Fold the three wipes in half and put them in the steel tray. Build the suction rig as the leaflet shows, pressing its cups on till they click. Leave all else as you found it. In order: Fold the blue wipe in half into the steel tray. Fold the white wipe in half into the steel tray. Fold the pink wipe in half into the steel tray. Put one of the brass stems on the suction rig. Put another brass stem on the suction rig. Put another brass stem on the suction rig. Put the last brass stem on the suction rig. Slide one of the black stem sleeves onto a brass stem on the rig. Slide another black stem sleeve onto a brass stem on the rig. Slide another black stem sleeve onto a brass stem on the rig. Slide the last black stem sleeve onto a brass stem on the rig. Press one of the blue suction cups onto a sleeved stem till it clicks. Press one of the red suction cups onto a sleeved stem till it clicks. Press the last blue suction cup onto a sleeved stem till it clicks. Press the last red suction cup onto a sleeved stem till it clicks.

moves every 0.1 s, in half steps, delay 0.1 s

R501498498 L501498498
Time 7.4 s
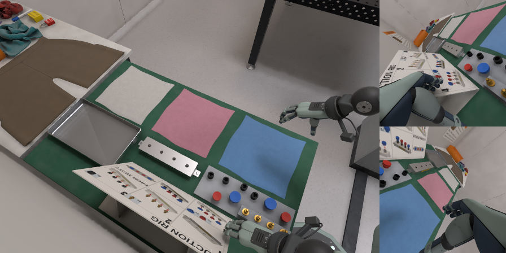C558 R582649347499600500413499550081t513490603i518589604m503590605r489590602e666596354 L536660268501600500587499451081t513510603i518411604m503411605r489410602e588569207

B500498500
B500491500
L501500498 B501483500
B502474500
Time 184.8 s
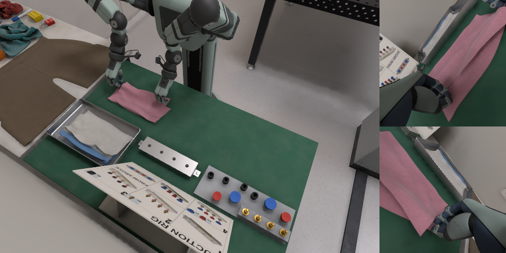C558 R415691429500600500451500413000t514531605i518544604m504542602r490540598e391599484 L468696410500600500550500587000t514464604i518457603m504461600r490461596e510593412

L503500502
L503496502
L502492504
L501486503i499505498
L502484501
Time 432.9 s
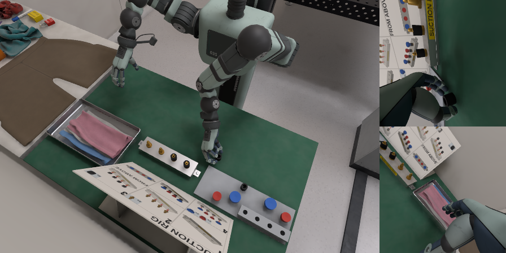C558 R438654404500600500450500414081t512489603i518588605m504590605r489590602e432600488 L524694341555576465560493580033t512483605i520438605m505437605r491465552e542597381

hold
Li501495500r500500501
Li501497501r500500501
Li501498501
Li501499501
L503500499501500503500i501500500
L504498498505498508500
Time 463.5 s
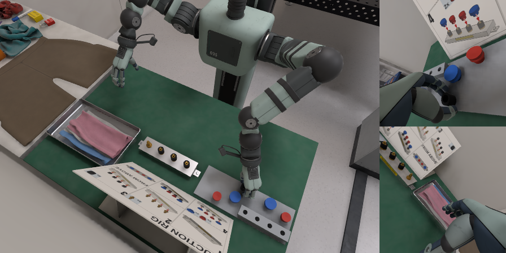C558 R439654404500600500450500414081t512489603i518588605m504590605r489590602e432600488 L545693311500600500482500598030t513482604i520440605m505439605r491466556e583600362

Lt500496500i500506500m500504500
Lt500496500i500505500m500504500
Lm500504500
Lt500496500
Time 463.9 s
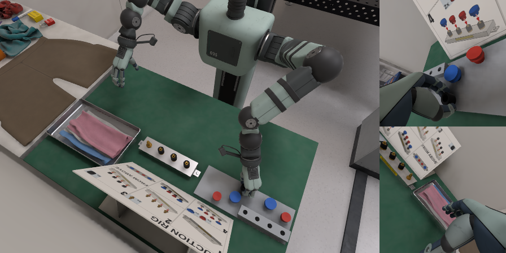C558 R439654404500600500450500414081t512489603i518588605m504590605r489590602e432600488 L545693311500600500482500598020t513478604i520446606m505444605r491466556e583600362

Lt500498499i499502499m500499500
Lt500494498i499504498m500501499r500500498
Lt501489497i499506498m500503498
Lt501489497m500504498r500500497
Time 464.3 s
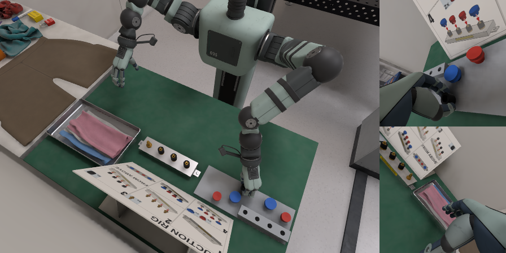C558 R439654404500600500450500414081t512489603i518588605m504590605r489590602e432600488 L545693311500600500482500598017t513476604i520447605m505446605r491466555e583600362

Li499506498m500505498
Lt501490497i499507498r500500498
Lt501489497r500500498
Lr500500498
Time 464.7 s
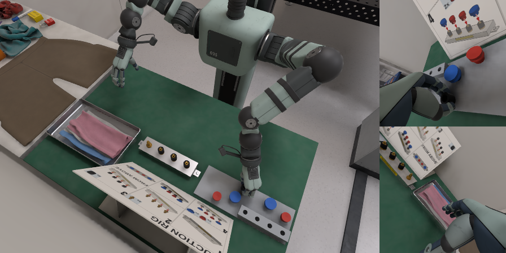C558 R439654404500600500450500414081t512489603i518588605m504590605r489590602e432600488 L545693311500600500482500598015t513475604i520448605m506446604r491466552e583600362

Lr500500498
Lr500500498
Lt502488496i499507498m499506498r500499498
Lr500499498
hold
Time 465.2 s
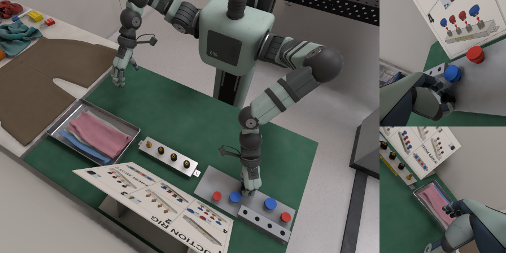C558 R439654404500600500450500414081t512489603i518588605m504590605r489590602e432600488 L545693311500600500482500598015t513475604i520448605m505446604r491466549e583600362

hold
Lt501488497i498507498r500499499
hold
hold
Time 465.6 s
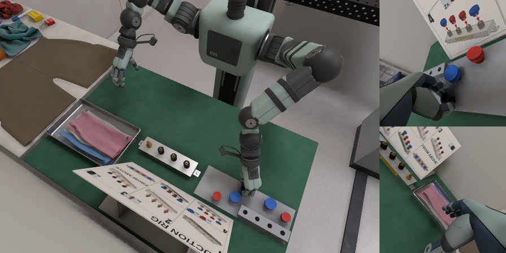C558 R439654404500600500450500414081t512489603i518588605m504590605r489590602e432600488 L545693311500600500482500598015t513475604i520448605m505447604r491465548e583600362

hold
hold
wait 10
Lt500487496m500504499
hold
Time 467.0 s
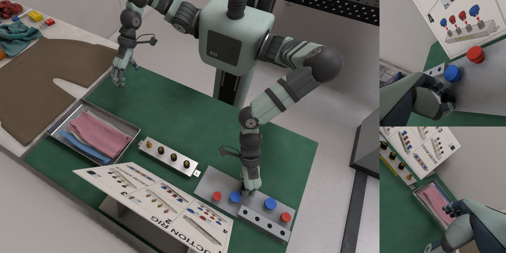C558 R439654404500600500450500414081t512489603i518588605m504590605r489590602e432600488 L545693311500600500482500598015t513475604i520448605m505447604r491464547e583600362

hold
hold
hold
L502496501
L502486501e507498500
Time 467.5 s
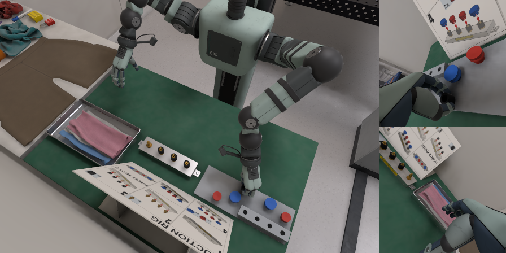C558 R439654404500600500450500414081t512489603i518588605m504590605r489590602e432600488 L545693311500600500482500598015t512475604i520448605m505446605r491464547e583600362

L499472504
L489456510
L476448518t502488497m500506498
L466456523500502500500
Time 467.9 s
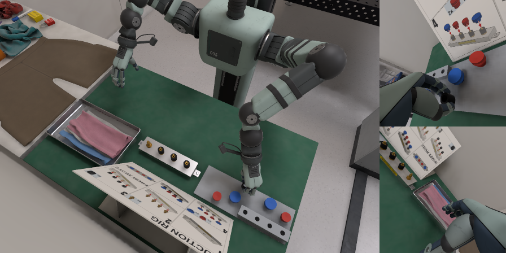C558 R439654404500600500450500414081t512489603i518588605m504590605r489590602e432600488 L544688311500600500482500598015t512475604i520448605m505446605r491464547e584597364

L459470526500506500500
L454482527500510500500
L448484528500514500500
L447486530500518500500
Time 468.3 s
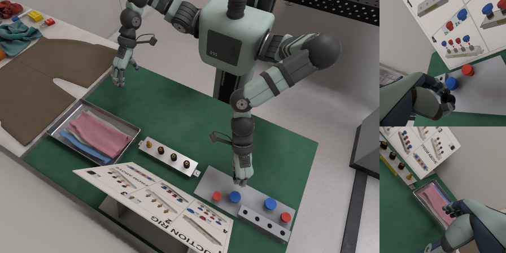C558 R438654404500600500450500414081t512489603i518588605m504590605r489590602e432600488 L536681316500600500486500599015t512475604i520448605m505447605r491464547e579593367

L444488530499522502500
L440490533499526502500
L440490533500528500500
L439492532500526500500e476502504
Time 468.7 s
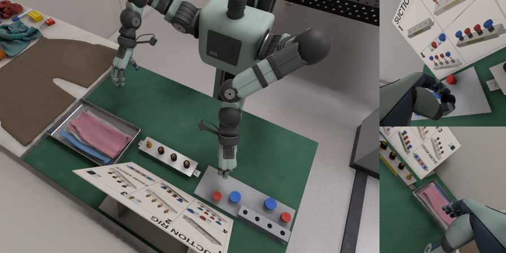C558 R438654404500600500450500414081t512489603i518588605m504590605r489590602e432600488 L523678323500600500502500600015t512475604i520448605m505447605r491464547e574591370

L440494530500524500500
L440496530500522500500
L440496530499522502500
L443496529499518502500
